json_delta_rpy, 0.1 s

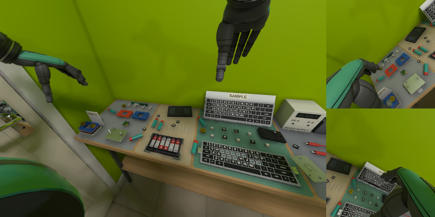R 492 51 340, 0 0 -100, 100 0 0, 96, tips 15 -12 123, 21 106 124, 4 106 125, -13 107 122, -28 104 102. L 330 502 286, 1 0 -100, -100 0 -1, 96, tips 15 12 123, 21 -106 124, 4 -106 125, -13 -107 122, -28 -104 102. Base. Camera 166 42 448, 69 41 -60, 45 -89 -9

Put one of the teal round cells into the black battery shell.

{}
